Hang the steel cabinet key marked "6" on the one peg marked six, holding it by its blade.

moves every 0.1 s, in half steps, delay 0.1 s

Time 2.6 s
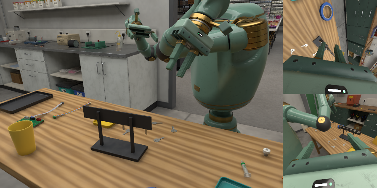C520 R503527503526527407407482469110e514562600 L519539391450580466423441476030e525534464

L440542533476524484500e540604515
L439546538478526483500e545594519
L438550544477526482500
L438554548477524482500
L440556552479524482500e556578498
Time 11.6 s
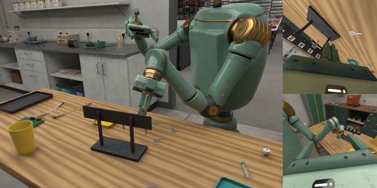C520 R503527503526527407407482469110e514562600 L498583417471577443595531493006e566590447

L501506483489528479500
L501506483489528479500
L499504484489526479500
L497504483490524480500
L497504483492522484500
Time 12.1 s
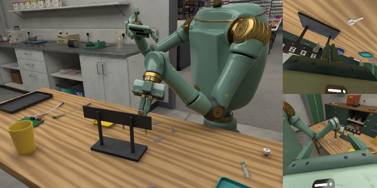C520 R503526503526527407407482469110e514562600 L497584413472576442594511468006e567590440

L497502488494518487500
L498502494496512490500
hold
L500498500
hold
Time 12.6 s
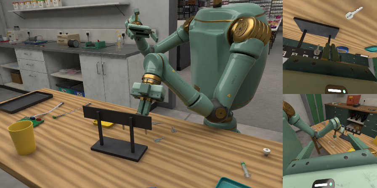C520 R503527503526527407407482469110e514562600 L496585411472577442590501457006e568588435

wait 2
L500500500
L501502497
L498504494
L495504492
L495504492
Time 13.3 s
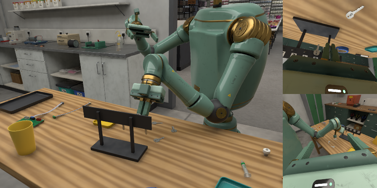C520 R503526503526527407407482469110e514562600 L496585410472577442591501458006e568588434

L496502490
L496502490
L497502492
L498502494
L498500494
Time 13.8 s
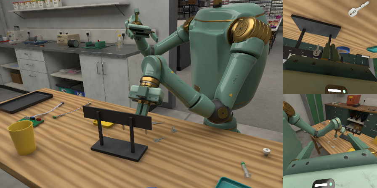C520 R503527503526527407407482469110e514562600 L495586407472577442591502458006e568587431

L498500494
L498500494
L498500494
L498500494
L497500492
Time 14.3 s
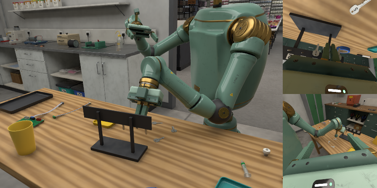C520 R503526503526527407407482469110e514562600 L494587406472577442591502458006e568586429

L497500492
L499500491
L499500491
L496500490
hold
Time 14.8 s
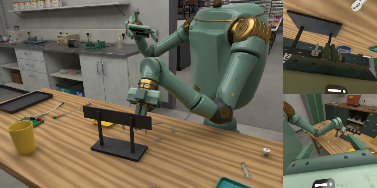C520 R503526503526527407407482469110e514562600 L493587403472577442591502458006e568585427

L499500498
L502502499
hold
hold
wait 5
L501500502500500500516
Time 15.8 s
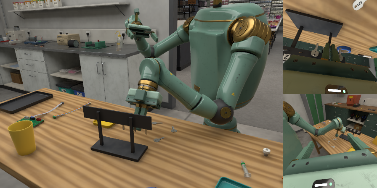C520 R503527503526527407407482469110e514562600 L493588403472577442590502457006e568585426

hold
hold
L502500499
L502500503
L506498510
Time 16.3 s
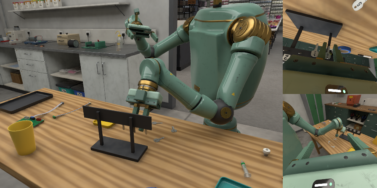C520 R503526503526527407407482469110e514562600 L493588403472577442590502457022e568585426

L510490524
L517480541498500501500
L522464554
L527442561496500500500e471514608
L524432556e463502621
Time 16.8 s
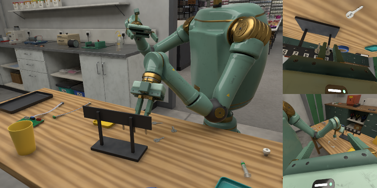C520 R503527503526527407407482469110e514562600 L497582413471576442590502457022e567588436

L520434547e463490606
L514452529498500501500e473486569
L507478512
L501494502
hold
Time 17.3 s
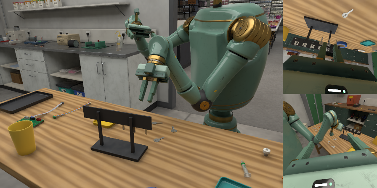C520 R503527503526527407407482469110e514562600 L501570421470575441590502457022e560587458

hold
hold
hold
L500498500
hold
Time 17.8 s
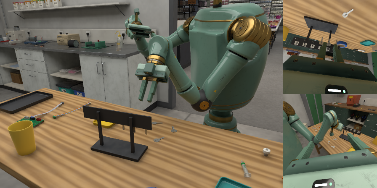C520 R503526503526527407407482469110e514562600 L501570421470575441590502457022e560587458

hold
hold
hold
hold
hold
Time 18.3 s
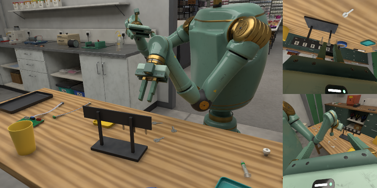C520 R503526503526527407407482469110e514562600 L501570421470575440590502457022e560587458

done
